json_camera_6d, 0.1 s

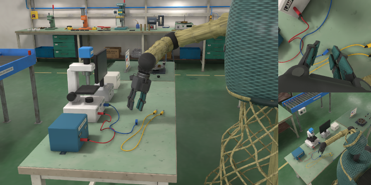R -20 66 1456, -25 94 24, 88 12 46, 40. Base. Camera 598, -1 -95 -31
{"arm": {"position": [-0.020, 0.066, 1.456], "rotation": [-0.402, -0.330, 0.854, 0.880, 0.119, 0.460], "gripper": 0.040}, "base": [0.000, 0.000, 0.000]}

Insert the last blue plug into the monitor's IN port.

{"arm": {"position": [0.002, 0.081, 1.428], "rotation": [-0.194, -0.284, 0.939, 0.950, 0.185, 0.252], "gripper": 0.040}, "base": [0.000, 0.000, 0.000]}
